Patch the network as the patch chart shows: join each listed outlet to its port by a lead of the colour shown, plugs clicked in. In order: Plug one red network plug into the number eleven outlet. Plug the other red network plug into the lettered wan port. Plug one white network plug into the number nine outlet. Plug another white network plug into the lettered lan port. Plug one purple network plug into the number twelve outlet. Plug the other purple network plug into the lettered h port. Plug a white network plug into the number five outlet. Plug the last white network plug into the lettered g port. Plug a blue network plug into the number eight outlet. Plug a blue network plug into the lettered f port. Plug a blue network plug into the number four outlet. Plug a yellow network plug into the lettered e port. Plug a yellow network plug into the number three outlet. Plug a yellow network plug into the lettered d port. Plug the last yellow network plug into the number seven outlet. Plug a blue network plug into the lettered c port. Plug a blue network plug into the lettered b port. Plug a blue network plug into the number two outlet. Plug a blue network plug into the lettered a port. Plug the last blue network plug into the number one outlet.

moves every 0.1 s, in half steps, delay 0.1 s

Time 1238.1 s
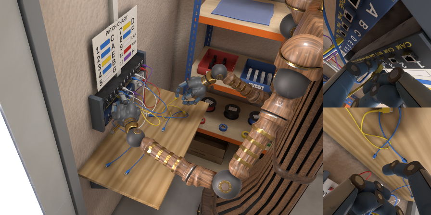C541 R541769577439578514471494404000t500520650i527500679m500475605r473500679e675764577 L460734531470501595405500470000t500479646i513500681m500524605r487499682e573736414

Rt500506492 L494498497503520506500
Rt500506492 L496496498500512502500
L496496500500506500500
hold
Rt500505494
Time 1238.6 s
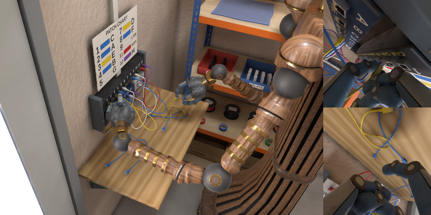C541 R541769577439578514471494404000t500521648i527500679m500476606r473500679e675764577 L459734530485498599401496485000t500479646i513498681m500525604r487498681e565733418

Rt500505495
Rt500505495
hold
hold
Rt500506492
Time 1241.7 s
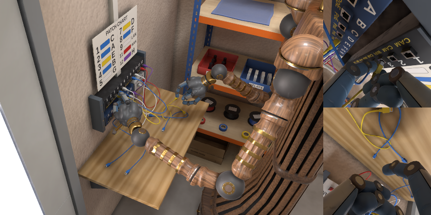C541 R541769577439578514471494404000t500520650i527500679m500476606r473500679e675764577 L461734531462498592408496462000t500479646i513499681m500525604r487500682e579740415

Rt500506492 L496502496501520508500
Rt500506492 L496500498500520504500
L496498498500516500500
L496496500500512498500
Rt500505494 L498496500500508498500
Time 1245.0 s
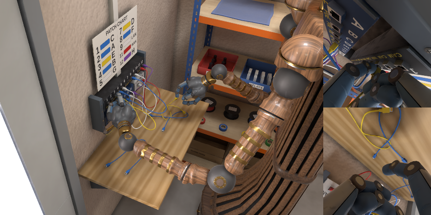C541 R541769577439578514471494404000t500521648i527500679m500475605r473500679e675764577 L457734531474495596404493474000t500479646i512496680m500524605r486498682e571738420

Rt500505495
hold
hold
Rt500506492
Rt500506492
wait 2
Rt500505494
Rt500505495
Rt500505495
Lt500495493i508500501r492503501
Lr492505501
Rt500506492 Lt500495494r492506501
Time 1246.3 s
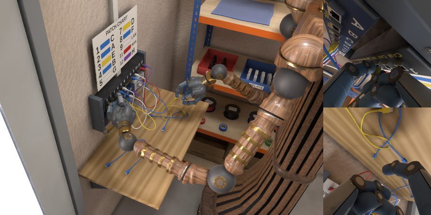C541 R541769577439578514471494404000t500520649i527500679m500476606r473500679e675764577 L457734531474495596404493474000t500479645i514496680m500525604r484499682e571738420

Rt500506492 Lt500495495i506501501r492502501
Lt500495495i502502499r495498499
Lt500495495i500503498r499497498
Rt500505494 Lt500495496r503497497
Rt500505495 Lt500495496i500502499r504499497
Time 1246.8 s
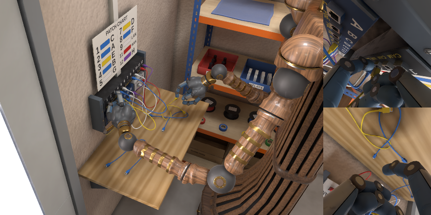C541 R541769577439578514471494404000t500521648i527500679m500475605r473500679e675764577 L457734531474495596404493473000t500479648i519498679m500525604r476501681e571738420

Rt500505495 Lt500495496
Lr502500499
Lt500494492
Rt500506492
Rt500506492
L504496502498498498500
L508496501498496496500t500495494
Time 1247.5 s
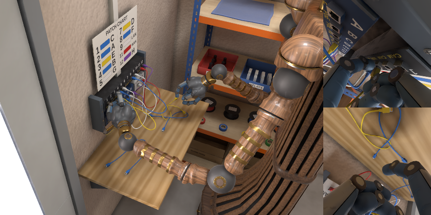C541 R541769577439578514471494404000t500521648i527500679m500476606r473500679e675764577 L457734531474495596404493473000t500479648i520500679m500524604r480500679e571738420

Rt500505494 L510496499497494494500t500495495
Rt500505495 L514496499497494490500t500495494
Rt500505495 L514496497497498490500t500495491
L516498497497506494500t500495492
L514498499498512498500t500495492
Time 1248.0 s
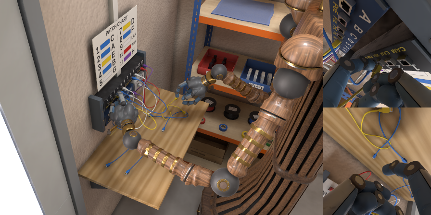C541 R541769577439578514471494404000t500520650i527500679m500475605r473500679e675764577 L459734530470499595405499470000t500479647i520500679m500524605r480500679e573737416

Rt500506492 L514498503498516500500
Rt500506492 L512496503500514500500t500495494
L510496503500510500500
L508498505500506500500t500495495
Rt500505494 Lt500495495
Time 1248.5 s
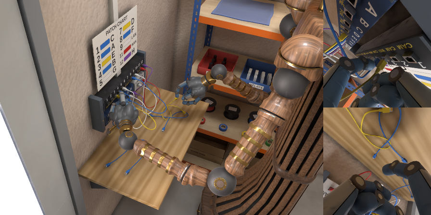C541 R541769577439578514471494404000t500521648i527500679m500476605r473500679e675764577 L462734530481501598402500481000t500479646i520500679m500525604r480500679e569735415

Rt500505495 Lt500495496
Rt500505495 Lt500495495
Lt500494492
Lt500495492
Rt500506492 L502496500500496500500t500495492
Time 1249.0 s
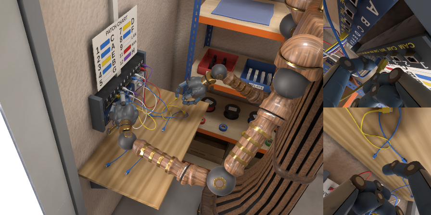C541 R541769577439578514471494404000t500520649i527500679m500476606r473500679e675764577 L462734531482500598402500482000t500479647i520500679m500524605r480500679e569735415

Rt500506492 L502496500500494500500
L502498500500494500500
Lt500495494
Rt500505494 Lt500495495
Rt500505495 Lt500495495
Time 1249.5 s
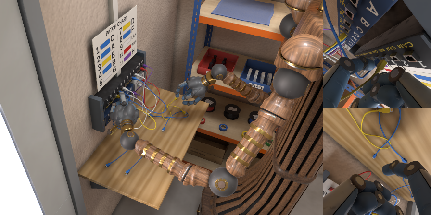C541 R541769577439578514471494404000t500521648i527500679m500475605r473500679e675764577 L462734530478500598402500478000t500479646i520500679m500525604r480500679e571735415

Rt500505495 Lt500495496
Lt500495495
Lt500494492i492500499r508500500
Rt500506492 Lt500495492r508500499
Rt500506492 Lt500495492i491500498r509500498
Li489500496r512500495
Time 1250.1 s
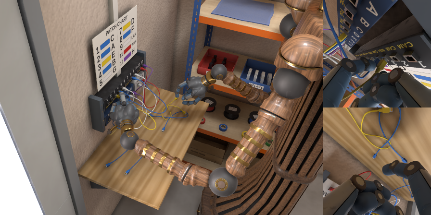C541 R541769577439578514471494404000t500520649i527500679m500476606r473500679e675764577 L462734530478500598402500478000t500479647i515500679m500524605r485500679e571735415

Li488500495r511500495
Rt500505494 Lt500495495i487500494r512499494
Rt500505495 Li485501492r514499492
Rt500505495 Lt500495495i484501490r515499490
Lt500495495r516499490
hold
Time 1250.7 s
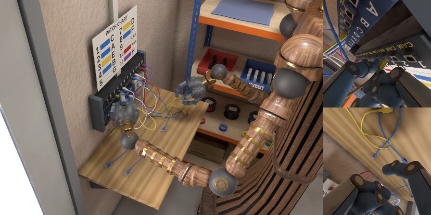C541 R541769577439578514471494404000t500520650i527500679m500475605r473500679e675764577 L462734530478500598402500478000t500479647i511500679m500525604r489500678e571735415

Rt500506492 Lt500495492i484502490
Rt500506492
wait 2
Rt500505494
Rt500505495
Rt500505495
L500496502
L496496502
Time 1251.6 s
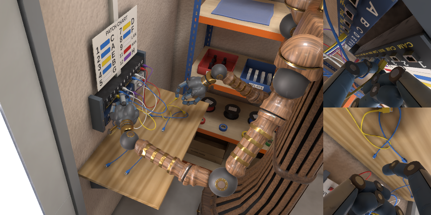C541 R541769577439578514471494404000t500520650i527500679m500475605r473500679e675764577 L462734530478500598402500478000t500479646i511500678m500525604r489500678e571735415

Rt500506492 L494498503
Rt500506492 L492498505
L488498505
L486498505
Rt500505494 L486500505i490506495r511505495
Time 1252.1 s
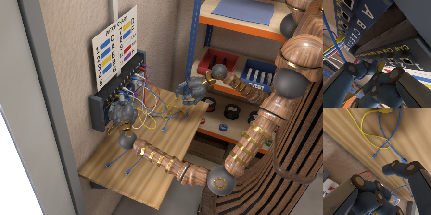C541 R541769577439578514471494404000t500521648i527500679m500476605r473500679e675764577 L460734530479500598402500479000t500479646i510495678m500525605r489495678e569735416

Rt500505495 L484500505t500495494i485512491r514510492
Rt500505495 L485500507i484512490r515512491
L484500505t500495495r516512490
L482498504t500495495
Rt500506492 Lt500495496
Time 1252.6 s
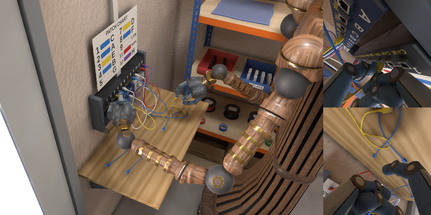C541 R542769577439578514471494404000t500520650i527500679m500476606r473500679e675764577 L459734531480500598402500480000t500479647i510494677m500525604r489495678e567734417

Rt500506492
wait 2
Rt500505494
Rt500505495
Rt500505495
hold
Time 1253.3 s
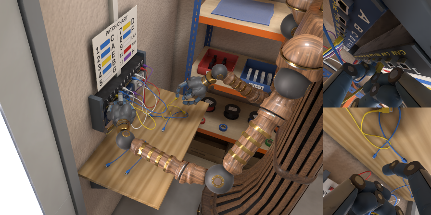C541 R541769577439578514471494404000t500520650i527500679m500475605r473500679e674764577 L459734531480500598402500480000t500479648i511493677m500524605r489494678e567734417

L488498503
Rt500506492 L494498503
Rt500506492 L500500502
L506500501
L508498501
Rt500505494 L508498499
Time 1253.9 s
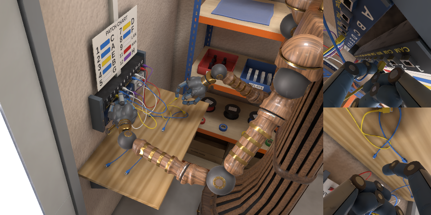C541 R541769577439578514471494404000t500521648i527500679m500476605r473500679e674764577 L460734531479500598402500479000t500479648i511499678m500524605r489500678e568735416

Rt500505495
Rt500505495
Lt500495492i487497493r513495493
Li485495491r514492492
Rt500506492 Lt500495493i484494490r515491491
